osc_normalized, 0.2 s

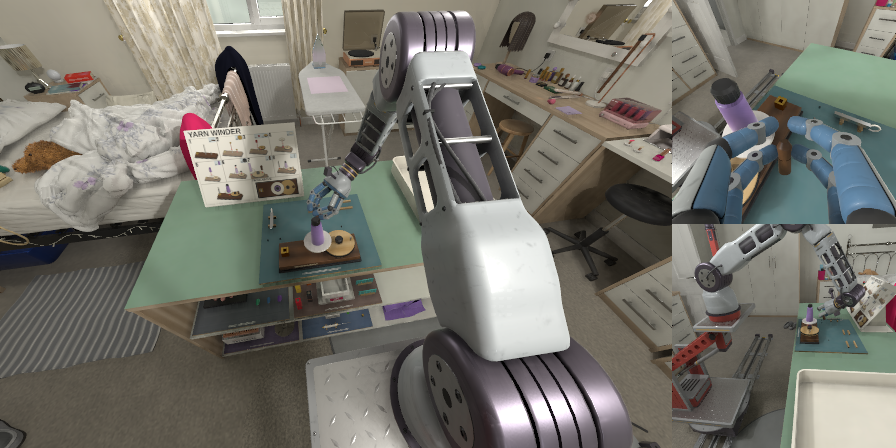R 764 151 927, -38 71 -59, 88 48 1, 9, tips 18 -13 145, 18 12 145, -18 15 146, -18 -15 146. Base. Head -10 49. Camera 248 176 1456, 65 -11 -75, -17 -98 0

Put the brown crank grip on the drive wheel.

[-0.033, -0.059, 0.073, 0.173, 0.075, -0.299, 1.00, 0.000, 0.081, -0.038, 0.000, -0.111, -0.059, 0.000, -0.108, -0.058, 0.000, 0.111, -0.058, 0.000, 0.000, 0.000, 0.000, 0.000]
